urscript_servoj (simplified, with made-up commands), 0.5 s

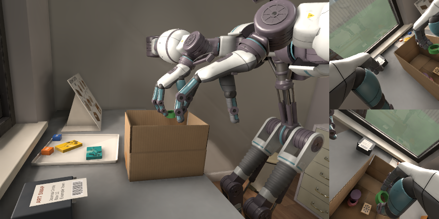R joints 111 28 -92 126 56 -95 101, 562 53 995, -12 0 -99, 99 -6 -12, 35, tips 22 27 153, 30 83 154, 6 83 155. L joints 96 82 -72 137 63 -63 45, 555 292 1045, 1 -1 -100, -97 26 -1, 119, tips 21 14 152, 30 -130 154, 6 -130 155. Torso joints 467. Base. Camera 827 718 1177, -33 -91 -25, -95 32 7
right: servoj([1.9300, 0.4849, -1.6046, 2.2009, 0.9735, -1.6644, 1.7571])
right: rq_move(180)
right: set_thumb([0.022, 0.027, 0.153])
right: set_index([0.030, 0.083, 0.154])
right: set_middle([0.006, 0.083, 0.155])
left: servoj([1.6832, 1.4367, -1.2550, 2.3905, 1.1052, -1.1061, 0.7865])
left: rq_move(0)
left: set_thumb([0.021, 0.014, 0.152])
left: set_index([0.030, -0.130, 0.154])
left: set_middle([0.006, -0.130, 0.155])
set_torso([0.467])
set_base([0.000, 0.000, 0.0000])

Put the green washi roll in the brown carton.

right: servoj([1.7929, 0.4702, -1.7356, 2.1559, 0.7749, -1.5824, 1.8017])
right: rq_move(211)
right: set_thumb([0.023, 0.039, 0.151])
right: set_index([0.030, 0.077, 0.153])
right: set_middle([0.006, 0.077, 0.154])
left: servoj([1.6817, 1.4372, -1.2562, 2.3905, 1.1038, -1.1046, 0.7866])
left: set_middle([0.006, -0.131, 0.155])
set_base([0.000, 0.000, -0.0001])
